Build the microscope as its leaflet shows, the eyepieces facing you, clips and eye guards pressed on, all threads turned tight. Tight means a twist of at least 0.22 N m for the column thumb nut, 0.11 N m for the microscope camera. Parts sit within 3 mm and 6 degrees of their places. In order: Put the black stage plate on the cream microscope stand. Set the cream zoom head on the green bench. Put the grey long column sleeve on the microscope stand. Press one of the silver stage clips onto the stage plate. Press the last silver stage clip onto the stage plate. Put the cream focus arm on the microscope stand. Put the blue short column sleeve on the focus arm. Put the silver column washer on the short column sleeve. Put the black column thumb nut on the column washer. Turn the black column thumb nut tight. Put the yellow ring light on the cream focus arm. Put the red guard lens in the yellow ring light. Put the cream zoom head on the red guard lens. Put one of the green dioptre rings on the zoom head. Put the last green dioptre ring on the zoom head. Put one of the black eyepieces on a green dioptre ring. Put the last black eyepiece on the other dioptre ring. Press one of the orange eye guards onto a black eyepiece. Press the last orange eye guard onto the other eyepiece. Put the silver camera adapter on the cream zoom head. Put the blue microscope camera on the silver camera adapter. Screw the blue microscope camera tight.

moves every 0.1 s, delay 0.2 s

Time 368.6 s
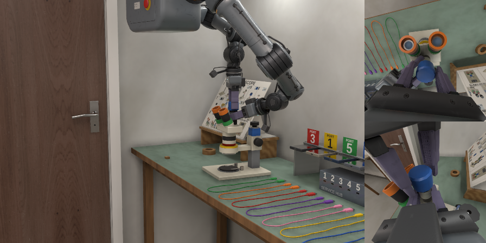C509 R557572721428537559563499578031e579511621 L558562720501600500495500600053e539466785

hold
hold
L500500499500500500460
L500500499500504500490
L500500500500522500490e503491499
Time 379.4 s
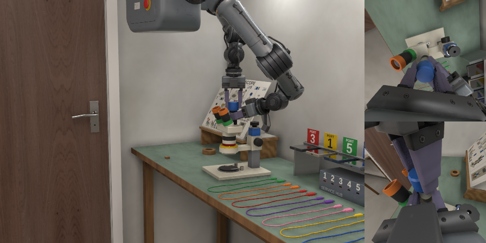C509 R557572721428538558563499578031e579511621 L558563721500600501598500479043e545451780

L499500499500518500500
L499500499499517500500
L499500499499517500500
L499500499500517500500
L499500498500518500500
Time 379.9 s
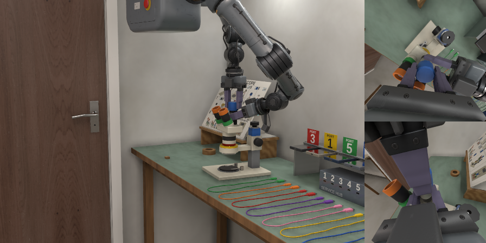C509 R557572721428538558563499578031e579511621 L558563721501600501579500439043e546446777

L499501499499517500500
L499501499499517500500
L499500499500517500500
L499500498500517500500e499505503
L499501499499517500500
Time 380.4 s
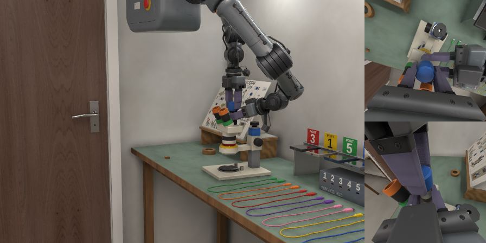C509 R557572721428538558563499578031e579511621 L558563721501600501555500416043e547444775

L499501499499517500500
L499501499500517500500
L499501499500517500500
L499501499499517500500e500501500
L499501499499517500500e499506503
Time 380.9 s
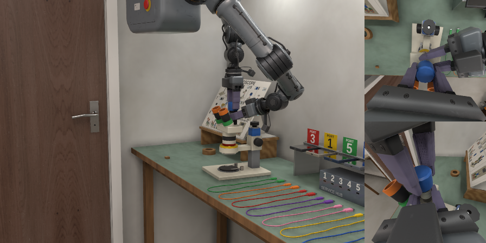C509 R557572721428538558563499578031e579512620 L558563721501600501524501403043e547443774

L499501499500520500500
L499501499500532500500e500503500
L499501499500545500500e500502500
L499501499499551501500e500500500
L499501499500549501500e500499501
